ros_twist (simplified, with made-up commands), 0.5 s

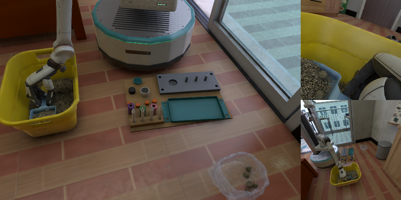R 624 -444 64, 36 0 -93, 41 -90 16, 16, tips 20 46 177, 31 83 180, 6 83 179, -16 61 158, -31 63 143. Base. Camera 1213 119 895, -62 -2 -78, -9 100 4

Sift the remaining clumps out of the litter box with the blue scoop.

twist: {linear: {x: -0.002, y: 0.034, z: 0.024}, angular: {x: 0.09, y: -0.04, z: 0.03}}
gripper: {position: 0.001}
thumb: {thumb_x: 0.000, thumb_y: 0.000, thumb_z: 0.000}
index: {index_x: 0.000, index_y: 0.000, index_z: 0.000}
middle: {middle_x: 0.000, middle_y: 0.000, middle_z: 0.000}
ring: {ring_x: 0.000, ring_y: 0.000, ring_z: 0.000}
little: {little_x: 0.000, little_y: 0.000, little_z: 0.000}
cmd_vel: {linear: {x: 0.000, y: 0.000}, angular: {z: 0.000}}
